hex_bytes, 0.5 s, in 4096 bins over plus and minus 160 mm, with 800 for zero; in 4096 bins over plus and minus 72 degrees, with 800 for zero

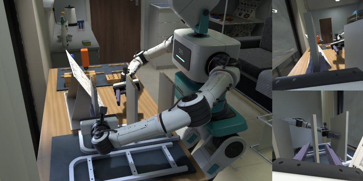R -40 529 1004, 4 1 -100, -98 22 -4, 65. L -168 511 911, -26 5 97, 97 0 26, 12. Base. Camera 675, 0 43 90, 100 0 0

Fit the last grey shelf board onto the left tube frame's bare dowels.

8008008008008008007DA7307FE80D800800800FF2800800800
